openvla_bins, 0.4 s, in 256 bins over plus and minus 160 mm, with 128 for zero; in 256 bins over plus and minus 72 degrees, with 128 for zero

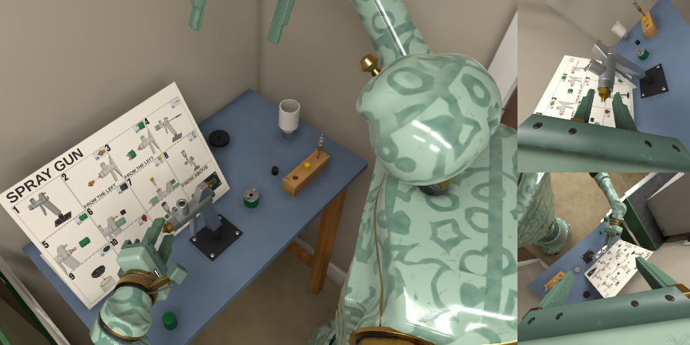R -30 -200 612, -28 83 49, -87 0 -50, 110. L -182 114 853, 14 -58 80, 31 79 52, 33. Base. Camera 905, 0 -63 -78

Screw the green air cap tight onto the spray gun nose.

128 128 128 128 128 128 255 126 139 113 128 128 128 153 128 128 128
